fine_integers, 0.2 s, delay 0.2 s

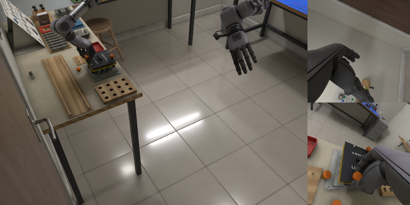R 307 -497 899, 0 0 -100, -42 91 0, 22, tips 15 28 124, 22 64 125, 5 66 125, -11 40 66, -27 38 59. L 480 332 1119, 34 53 -78, -92 2 -39, 96, tips 15 12 123, 26 -105 124, 5 -106 125, -16 -106 122, -40 -102 103. Base. Camera 1427 305 1778, -68 -25 -69, -32 95 -2
30665,-49659,89904,-6773,30676,-55,2211,1516,2765,12432,2198,6396,12494,500,6555,12478,-1134,4041,6569,-2714,3805,5935,48025,33223,111912,-18257,16623,1462,9600,1503,1198,12309,2592,-10542,12444,500,-10619,12530,-1612,-10633,12168,-3972,-10202,10318,0,0,0

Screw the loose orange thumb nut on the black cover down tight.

30589,-49605,89843,-925,31429,-55,1841,1545,3152,12391,2191,6281,12466,500,6173,12487,-1136,4040,6579,-2715,3804,5944,48028,33247,111891,-18257,16623,1462,9600,1500,1195,12310,2592,-10540,12445,500,-10616,12531,-1612,-10633,12168,-3972,-10201,10319,4,-5,0
